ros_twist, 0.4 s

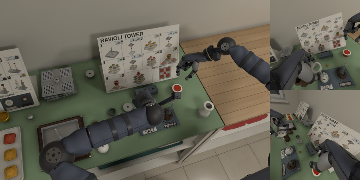R 601 -202 207, -29 35 -89, 77 64 0, 16, tips 15 25 124, 15 69 126, 6 43 74, -10 40 66, -21 39 59. L 513 2 205, 5 -33 -94, -99 -15 0, 22, tips 15 -21 124, 15 -72 125, 6 -45 63, -10 -43 56, -22 -42 51. Base. Camera 158 266 1015, 46 -24 -85, -35 -93 7

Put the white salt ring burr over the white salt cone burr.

right_twist: {linear: {x: 0.000, y: 0.000, z: 0.000}, angular: {x: 0.00, y: 0.00, z: 0.00}}
right_gripper: {position: 0.015}
right_thumb: {thumb_x: 0.000, thumb_y: 0.000, thumb_z: 0.000}
right_index: {index_x: 0.000, index_y: 0.000, index_z: 0.000}
right_middle: {middle_x: 0.000, middle_y: 0.000, middle_z: 0.000}
right_ring: {ring_x: 0.000, ring_y: 0.000, ring_z: 0.000}
right_little: {little_x: 0.000, little_y: 0.000, little_z: 0.000}
left_twist: {linear: {x: -0.003, y: -0.009, z: -0.200}, angular: {x: 0.00, y: 0.01, z: -0.03}}
left_gripper: {position: 0.007}
left_thumb: {thumb_x: 0.000, thumb_y: 0.000, thumb_z: 0.000}
left_index: {index_x: 0.000, index_y: 0.000, index_z: 0.000}
left_middle: {middle_x: 0.000, middle_y: 0.000, middle_z: 0.000}
left_ring: {ring_x: 0.000, ring_y: 0.000, ring_z: 0.000}
left_little: {little_x: 0.000, little_y: 0.000, little_z: 0.000}
cmd_vel: {linear: {x: 0.000, y: 0.000}, angular: {z: 0.000}}
